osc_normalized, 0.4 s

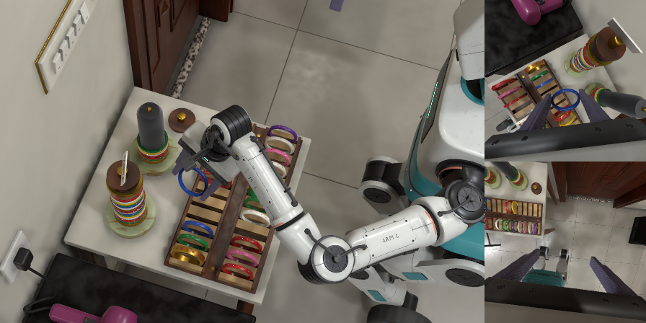R 408 -109 397, 0 0 -100, 0 -100 0, 128. L 577 336 164, 26 8 -96, 91 -34 22, 70. Base. Camera 337 941 1531, 10 -45 -89, -94 -33 6

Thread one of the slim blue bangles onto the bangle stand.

[0.000, 0.000, 0.000, 0.000, 0.000, 0.000, -1.00, 0.318, -0.224, 0.332, 0.515, -0.350, -0.351, 0.05, 0.000, 0.000, 0.000]
